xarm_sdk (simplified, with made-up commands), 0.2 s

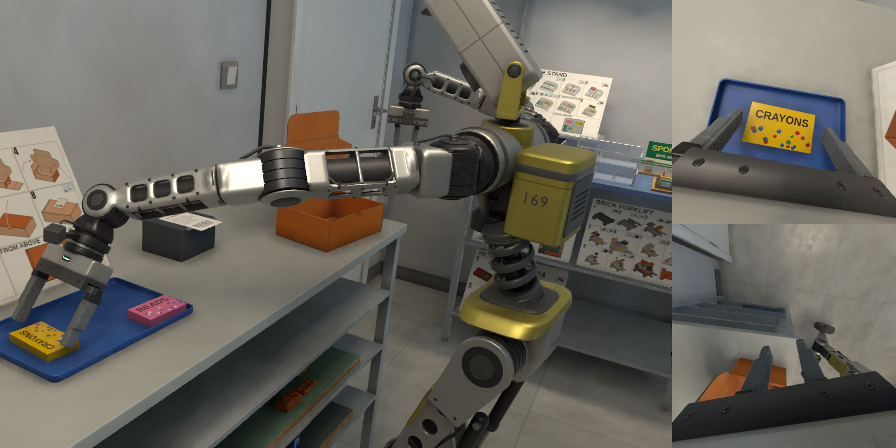R 443 -349 191, 0 0 -100, -88 -48 0, 35. L 455 737 34, -2 58 -82, 100 4 0, 110. Base. Camera -392 1252 540, 52 -80 -31, -82 -57 10
right.set_servo_cartesian([443.2, -348.5, 191.1, -179.8, -0.2, -61.6])
right.set_gripper_position(268)
left.set_servo_cartesian([454.9, 737.4, 34.4, 179.9, -35.2, 92.3])
left.set_gripper_position(850)
base.move(0.0, 0.0, 0.0)

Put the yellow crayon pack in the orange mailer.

right.set_servo_cartesian([443.1, -348.4, 191.4, -179.8, -0.2, -61.6])
left.set_servo_cartesian([455.0, 736.7, 25.3, 179.7, -35.1, 92.3])
